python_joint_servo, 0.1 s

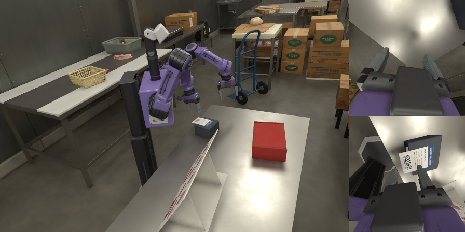R joints 155 10 63 137 -33 -65 62, 266 -40 134, 17 -13 -98, 77 -60 21, 55. L joints 119 29 68 99 -43 -93 4, 504 79 162, 10 0 -99, -99 -4 -10, 94. Torso joints 677. Base. Camera 199 -1401 883, -4 87 -49, 99 -2 -12
right.servo_j([2.700, 0.183, 1.105, 2.388, -0.570, -1.130, 1.079])
right.gripper.move(0.055)
left.servo_j([2.083, 0.506, 1.194, 1.728, -0.753, -1.626, 0.074])
left.gripper.move(0.094)
torso.move(0.677)
base.move(0.000, 0.000, 0.000)

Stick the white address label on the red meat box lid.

right.servo_j([2.698, 0.181, 1.102, 2.388, -0.575, -1.124, 1.079])
